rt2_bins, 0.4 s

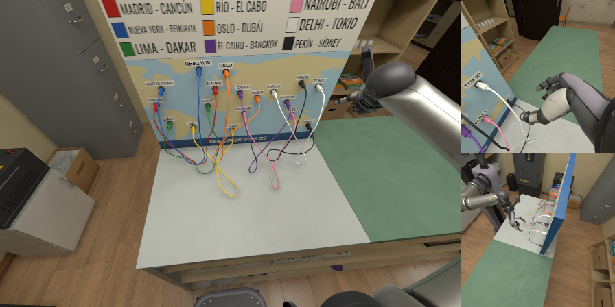R 554 -399 303, 69 20 -70, 2 -97 -26, 35, tips 12 6 104, 13 71 106, 5 37 62, -9 34 55. Base. Head -6 49. Camera 128 -10 609, 66 -6 -75, -10 -99 0

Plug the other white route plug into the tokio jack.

0 61 130 114 128 128 128 144 128 128 128 128 128 128 128 128 128 128 128 128 128 128 128 128 128
